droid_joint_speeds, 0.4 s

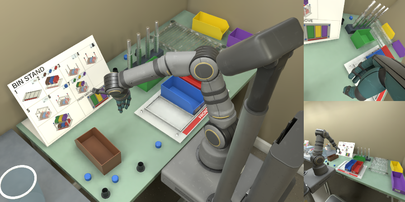R joints 8 18 39 106 -39 70 118, 440 107 163, -5 18 -98, 32 -93 -19, 17, tips 12 24 105, 18 54 106, 4 54 106. Torso joints 580. Base. Camera -201 671 1146, 44 -51 -74, -75 -66 1

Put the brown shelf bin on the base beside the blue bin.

[-0.57, 0.57, -0.11, -0.54, 0.02, 0.36, 0.83, 0.79, 0.000, 0.000, 0.000, 0.000, 0.000, 0.000, 0.000, 0.000, 0.000, 0.000, 0.000, 0.000, 0.000]
